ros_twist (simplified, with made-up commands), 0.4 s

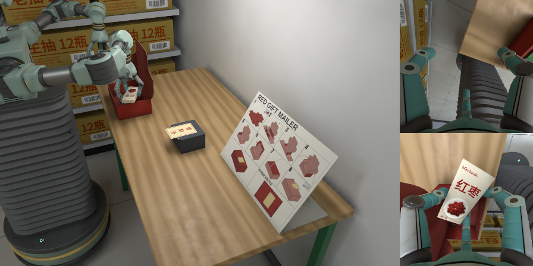R 472 -147 142, 0 0 -100, -87 49 0, 71, tips 0 -45 146, 37 20 146, -37 21 146. L 423 274 164, -9 -2 -100, 77 -63 -6, 125, tips 0 71 147, 61 -35 147, -61 -35 147. Base. Camera 258 -1447 828, 33 75 -58, 92 -40 0

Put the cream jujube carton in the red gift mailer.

right_twist: {linear: {x: 0.001, y: 0.205, z: -0.031}, angular: {x: 0.01, y: 0.00, z: 0.65}}
right_gripper: {position: 0.056}
right_thumb: {thumb_x: 0.000, thumb_y: 0.000, thumb_z: 0.000}
right_index: {index_x: 0.000, index_y: 0.000, index_z: 0.000}
right_middle: {middle_x: 0.000, middle_y: 0.000, middle_z: 0.000}
left_twist: {linear: {x: -0.031, y: -0.060, z: -0.036}, angular: {x: -0.01, y: 0.05, z: -0.49}}
left_gripper: {position: 0.133}
left_thumb: {thumb_x: 0.000, thumb_y: 0.008, thumb_z: 0.000}
left_index: {index_x: 0.007, index_y: -0.003, index_z: 0.000}
left_middle: {middle_x: -0.007, middle_y: -0.005, middle_z: 0.000}
cmd_vel: {linear: {x: 0.000, y: 0.000}, angular: {z: 0.000}}
